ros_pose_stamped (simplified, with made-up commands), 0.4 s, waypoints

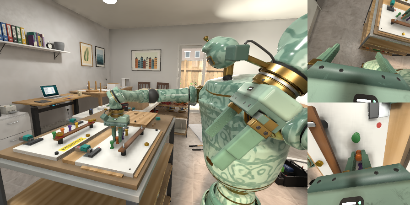R 598 -80 57, 0 1 -100, 96 -29 0, 17. L 370 372 253, 54 -22 -81, -38 -92 -1, 110. Base. Camera 520 610 376, -13 -97 -20, -99 13 2
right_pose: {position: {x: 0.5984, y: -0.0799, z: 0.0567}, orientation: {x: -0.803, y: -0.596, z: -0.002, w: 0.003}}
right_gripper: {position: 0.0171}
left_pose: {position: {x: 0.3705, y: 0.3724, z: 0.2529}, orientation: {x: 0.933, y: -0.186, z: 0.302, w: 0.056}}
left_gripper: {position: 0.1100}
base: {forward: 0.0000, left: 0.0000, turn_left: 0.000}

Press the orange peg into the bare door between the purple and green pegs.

right_pose: {position: {x: 0.5985, y: -0.0804, z: 0.0591}, orientation: {x: -0.802, y: -0.597, z: 0.001, w: -0.002}}
right_gripper: {position: 0.0301}
left_pose: {position: {x: 0.3696, y: 0.3720, z: 0.2537}, orientation: {x: 0.933, y: -0.186, z: 0.302, w: 0.056}}
base: {forward: 0.0000, left: 0.0001, turn_left: -0.001}
